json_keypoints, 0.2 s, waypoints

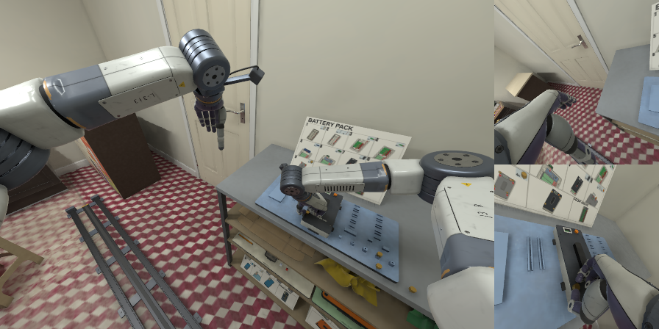R 475 -335 40, 0 1 -100, -2 -100 -1, 7, tips 17 31 106, 18 61 108, 7 45 63, -10 42 56, -22 42 51. L 590 -39 341, 0 0 -100, -100 0 0, 96, tips 15 12 123, 21 -106 124, 4 -106 125, -13 -107 122, -28 -104 102. Base. Camera 136 -19 558, 79 -18 -58, -23 -97 0
{"right": {"points": [475.3, -336.1, 160.4, 475.7, -321.3, 40.6, 475.1, -348.0, 40.3], "thumb": [16.8, 31.3, 106.2], "index": [18.2, 60.9, 108.4], "middle": [6.6, 45.2, 62.9], "ring": [-9.7, 41.8, 56.0], "little": [-21.8, 41.6, 50.9]}, "left": {"points": [589.8, -39.3, 460.8, 531.7, -39.4, 340.9, 647.7, -39.4, 340.8], "thumb": [15.0, 12.0, 123.1], "index": [21.1, -105.7, 124.2], "middle": [4.0, -106.2, 125.3], "ring": [-12.6, -106.9, 121.5], "little": [-28.2, -104.4, 102.2]}, "base": [0.0, 0.0, 0.000]}

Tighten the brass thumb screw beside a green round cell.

{"right": {"points": [477.8, -337.3, 161.4, 465.6, -326.0, 41.7, 487.4, -344.4, 41.2], "thumb": [16.8, 30.8, 106.0], "index": [18.1, 62.7, 108.5], "middle": [6.6, 42.8, 72.6], "ring": [-9.7, 40.7, 64.2], "little": [-21.8, 40.3, 55.2]}, "left": {"points": [588.9, -39.6, 461.2, 530.9, -39.6, 341.2, 646.9, -39.6, 341.2]}, "base": [0.3, 0.3, -0.001]}
